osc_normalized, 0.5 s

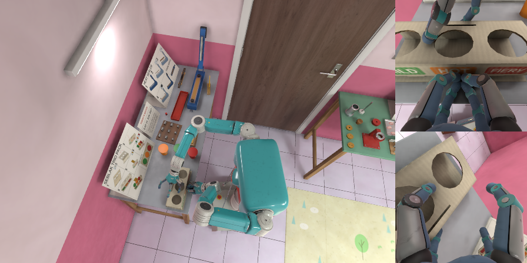R 558 23 75, 29 58 -76, 96 -20 21, 111, tips 0 -62 123, 62 0 123, 0 63 123, -63 0 123. L 433 3 15, 76 -18 -63, 27 -79 55, 5, tips 0 10 123, 10 0 123, 0 -9 123, -9 0 123. Base. Camera 398 407 1625, -2 -46 -89, -100 3 1

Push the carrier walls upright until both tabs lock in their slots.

[-0.002, 0.001, -0.003, -0.008, -0.053, 0.004, -0.78, 0.000, -0.006, 0.006, 0.000, 0.000, 0.000, 0.000, 0.000, 0.000, 0.001, 0.000, 0.006, 0.007, -0.001, -0.004, 0.041, 0.177, -0.001, 0.71, 0.000, 0.007, 0.003, 0.000, 0.000, 0.000, 0.000, -0.006, 0.000, -0.013, 0.000, 0.005, 0.000, 0.000, 0.000]
